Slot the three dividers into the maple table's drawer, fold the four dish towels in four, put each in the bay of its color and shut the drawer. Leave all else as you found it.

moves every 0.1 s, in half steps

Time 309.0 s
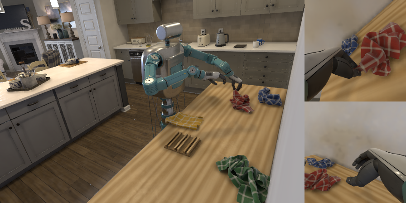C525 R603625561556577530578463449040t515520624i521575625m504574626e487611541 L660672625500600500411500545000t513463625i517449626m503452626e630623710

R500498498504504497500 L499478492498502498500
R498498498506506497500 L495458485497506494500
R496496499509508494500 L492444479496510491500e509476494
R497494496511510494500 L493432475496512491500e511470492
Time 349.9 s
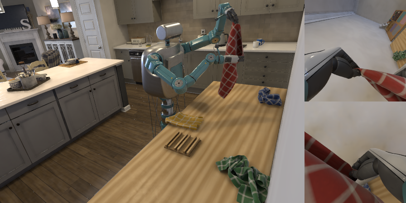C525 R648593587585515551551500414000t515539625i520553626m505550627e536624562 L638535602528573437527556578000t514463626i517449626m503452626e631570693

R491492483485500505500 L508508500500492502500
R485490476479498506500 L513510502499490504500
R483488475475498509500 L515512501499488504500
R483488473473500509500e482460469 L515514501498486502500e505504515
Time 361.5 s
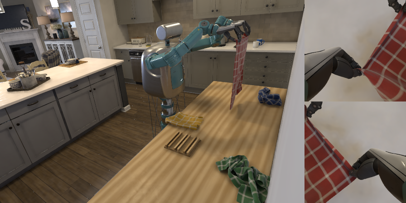C525 R627557556553577464575438478000t517541625i520553626m505549626e525571550 L663558607553576463453562563000t515463626i522450626m504451626e634579699

L507502507i499503499
L505502507
Lm500503499
hold
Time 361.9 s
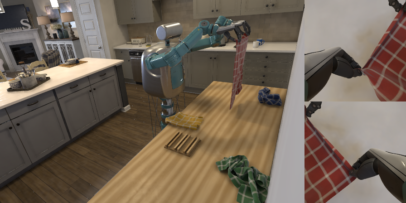C525 R627557556553577464575438478000t517541625i520553626m505549626e525571550 L663558608553576463453562563000t516464626i522449626m504451627e634579699

hold
hold
hold
hold
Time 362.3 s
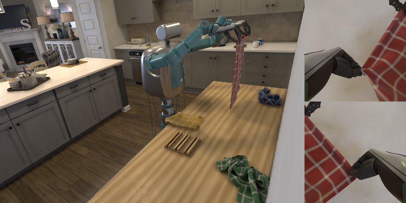C525 R627557555553577464575438478000t517541625i520553626m505549626e525571550 L663558608553576463453562563000t515464626i522450626m503451627e634579699

Lt500492498
hold
hold
hold
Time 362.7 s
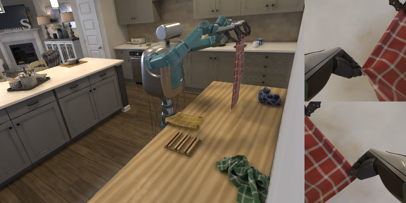C525 R627557555553577464575438478000t517541625i520553626m505549626e525571550 L663558608553576463453562563000t515464626i522450626m503451627e634579699

hold
hold
hold
hold
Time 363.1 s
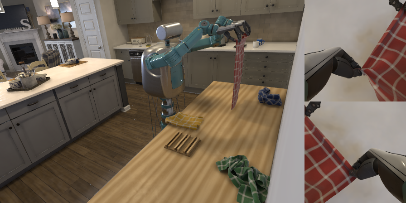C525 R627557555553577464575438478000t517541625i520553626m505549626e525571550 L663558608553576463453562563000t515464626i522450626m503451627e634579699

hold
hold
hold
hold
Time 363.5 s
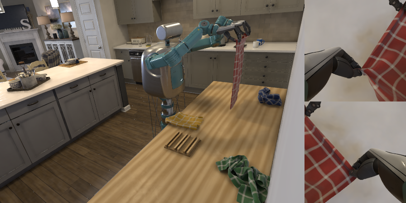C525 R627557555553577464575438478000t517541625i520553626m505549626e525571550 L663558608553576463453562563000t515464626i522450626m503451627e634579699

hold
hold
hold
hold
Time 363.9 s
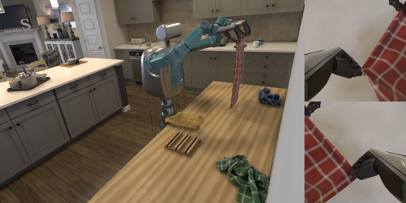C525 R627557555553577464575438478000t517541625i520553626m505549626e525571550 L663558608553576463453562563000t515464626i522450626m503451627e634579699

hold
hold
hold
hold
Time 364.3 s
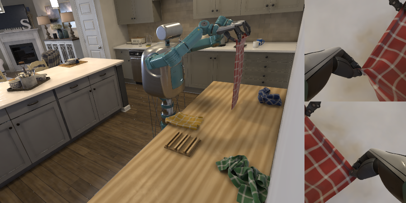C525 R627557555553577464575438478000t517541625i520553626m505549626e525571550 L663558608553576463453562563000t515464626i522449626m503451627e634579699

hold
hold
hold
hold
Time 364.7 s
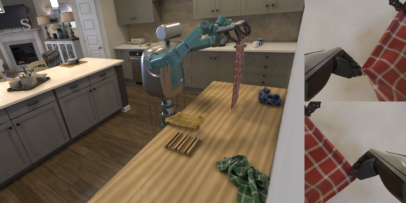C525 R627557555553577464575438478000t517541625i520553626m505549626e525571550 L663558608553576463453562563000t515464626i522449626m503451627e634579699

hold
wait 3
L505500505
L505500507
L508500511
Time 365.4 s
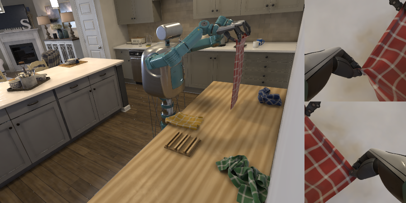C525 R627557555553577464575438478000t517541625i520553626m505549626e525571550 L663558608553576463453562563000t515463626i522449626m503451627e635579700

L509500513
L510500512
L510500512
L510500512
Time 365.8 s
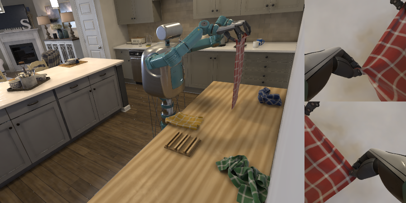C525 R627557556553577464575438478000t517541624i520553626m505549626e525571550 L664558610553576463453562563000t516463626i522449626m503451627e635579701

L510498512
Rt500522491 L510498512
L508500511
L508500509
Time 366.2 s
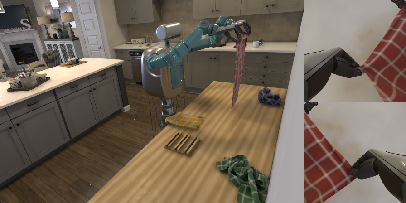C525 R627557556553577464575438478000t518542624i520553626m505549626e525571550 L665558611553576463453562563000t517463626i522448626m503452626e635580702

hold
hold
hold
hold
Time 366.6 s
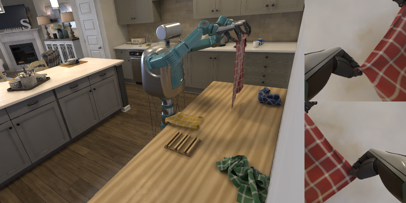C525 R627557555553577464575438478000t518542625i520553626m505549626e525571550 L666558611553577463453562563000t517463626i522448626m504453626e635580702

hold
hold
hold
hold
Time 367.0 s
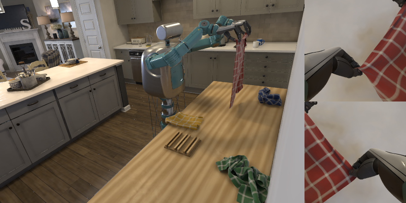C525 R627557555553577464575438478000t518542625i520553626m505549626e525571550 L666558611553577463453562563000t517463626i522448626m504453626e635580702

hold
hold
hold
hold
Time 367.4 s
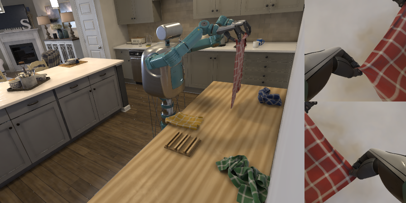C525 R627557555553577464575438478000t518542625i520553626m505549626e525571550 L666558611553577463453562563000t517463626i522448626m504453626e635580702

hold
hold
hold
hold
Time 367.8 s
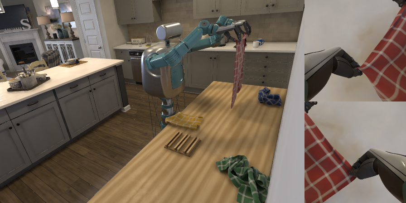C525 R627557555553577464575438478000t518542625i520553626m505549626e525571550 L666558611553577463453562563000t517463626i522448626m504453626e635580702

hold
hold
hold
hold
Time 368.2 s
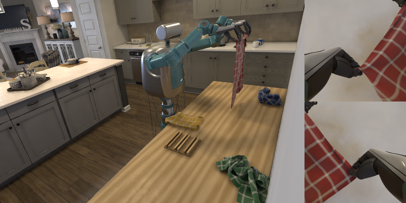C525 R627557555553577464575438478000t518542625i520553626m505549626e525571550 L666558611553577463453562563000t517463626i522448626m504453626e635580702

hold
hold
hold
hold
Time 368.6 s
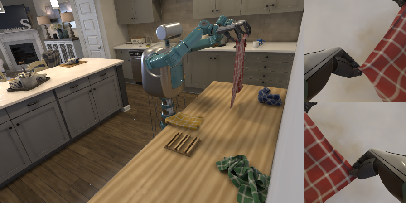C525 R627557555553577464575438478000t518542625i520553626m505549626e525571550 L666558611553577463453562563000t517463626i522448626m504453626e635580702

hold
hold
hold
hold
